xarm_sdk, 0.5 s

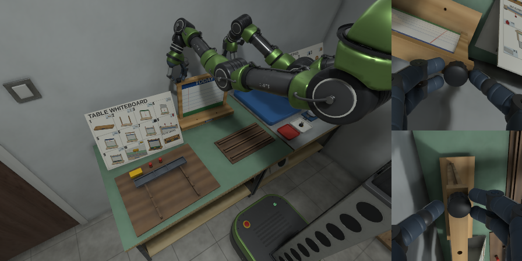R 743 -29 314, -9 0 -100, -100 3 9, 28, tips 0 -23 145, 12 22 147, -12 22 147. L 765 281 314, 2 -8 -100, -18 98 -9, 28, tips 0 23 145, 12 -22 147, -12 -22 146. Base. Camera -37 666 874, 58 -36 -73, -52 -86 1
right.set_servo_cartesian([742.5, -28.8, 313.8, 174.8, -0.2, -91.6])
right.set_gripper_position(189)
right.move_thumb(0.0, -23.1, 145.2)
right.move_index(11.5, 22.0, 146.6)
right.move_middle(-11.5, 22.0, 146.6)
left.set_servo_cartesian([765.3, 281.4, 314.1, -175.1, 0.1, -169.8])
left.set_gripper_position(186)
left.move_thumb(0.0, 22.8, 145.5)
left.move_index(11.5, -22.0, 147.0)
left.move_middle(-11.5, -21.9, 146.5)
base.move(0.0, 0.0, 0.0)

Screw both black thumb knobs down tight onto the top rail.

right.set_servo_cartesian([741.1, -29.3, 313.3, 174.8, -0.2, -105.5])
right.set_gripper_position(29)
right.move_thumb(0.0, -10.9, 142.6)
right.move_index(11.5, 13.2, 144.9)
right.move_middle(-11.5, 14.0, 145.0)
left.set_servo_cartesian([765.4, 281.0, 314.1, -175.0, 0.0, -183.7])
left.set_gripper_position(37)
left.move_thumb(0.0, 12.4, 142.9)
left.move_index(11.5, -13.9, 145.2)
left.move_middle(-11.5, -11.4, 144.9)
base.move(0.0, -0.1, 0.0)
